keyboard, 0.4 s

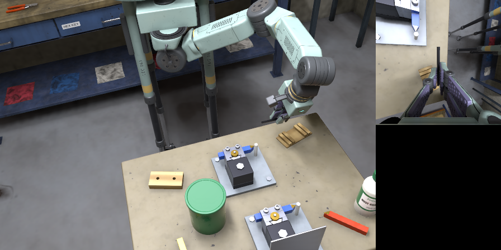R 189 789 749, -22 93 30, -23 -35 91, 4. Base. Camera 903, -8 72 68, 99 11 0

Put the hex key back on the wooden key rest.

> d51 f42 w17 i9 q12 l1 x4
